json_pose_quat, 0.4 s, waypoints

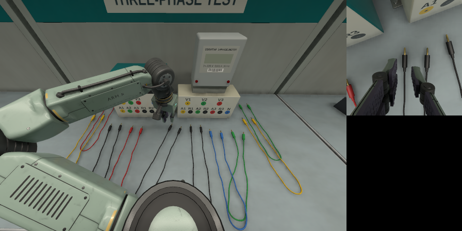R 603 21 94, 21 -8 -97, -37 -93 -1, 22. Base. Head 0 46. Camera 237 0 487, 70 0 -72, 0 -100 0
{"arm": {"position": [0.603, 0.021, 0.094], "rotation": [0.018, 0.976, -0.185, 0.113], "gripper": 0.022}, "base": [0.000, 0.000, 0.000], "head": [-0.001, 0.800]}

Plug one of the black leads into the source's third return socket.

{"arm": {"position": [0.603, 0.019, 0.088], "rotation": [0.019, 0.977, -0.188, 0.102]}}
